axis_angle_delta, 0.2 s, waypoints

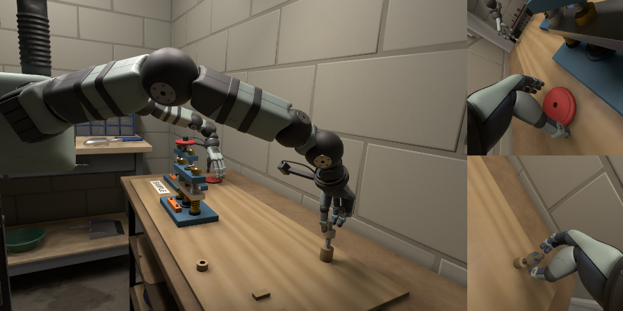R 624 -474 97, -1 0 -100, 96 26 -1, 41, tips 13 13 104, 20 66 105, 5 66 105, -9 34 55. L 629 173 42, 0 0 -100, 0 100 0, 81, tips 13 13 102, 17 -92 103, 4 -92 104, -11 -93 101. Base. Camera 145 -887 353, 47 86 -19, 88 -47 6

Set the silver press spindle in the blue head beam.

right position: 0.1 0.0 -1.6; rotation: -0.08 -0.71 0.70 0.1; gripper: 3.3; thumb: 0.0 0.4 0.0; index: 0.0 -0.4 0.0; middle: 0.0 -0.4 0.0; ring: 0.0 0.0 0.0
left position: 0.0 0.0 0.0; thumb: 0.0 0.0 0.0; index: 0.0 0.0 0.0; middle: 0.0 0.0 0.0; ring: 0.0 0.0 0.0
base: 0.0 0.0 0.0
